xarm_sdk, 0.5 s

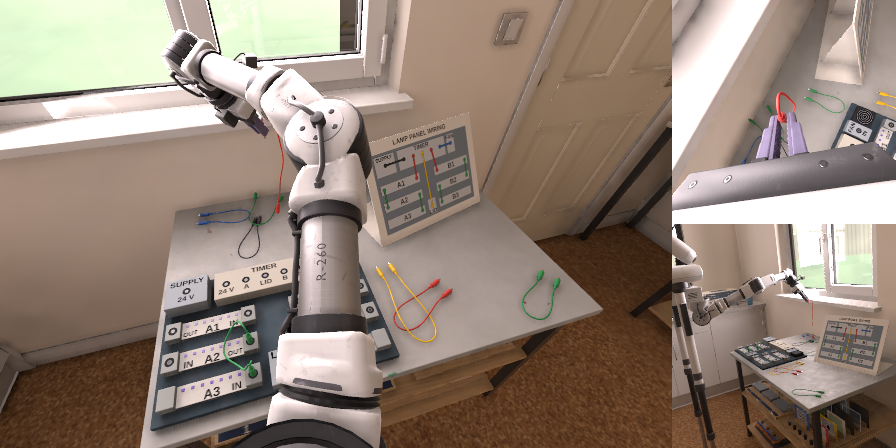R 956 -40 335, 35 -46 -82, -79 -61 0, 11. Base. Camera 249 -23 671, 70 -20 -69, -28 -96 0
arm.set_servo_cartesian([956.3, -39.9, 335.1, 179.8, -35.1, -52.2])
arm.set_gripper_position(82)
base.move(0.0, 0.0, 0.0)

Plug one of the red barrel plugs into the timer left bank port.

arm.set_servo_cartesian([956.1, -39.8, 334.8, 179.8, -35.0, -52.3])
arm.set_gripper_position(0)
base.move(-0.1, 0.0, 0.0)
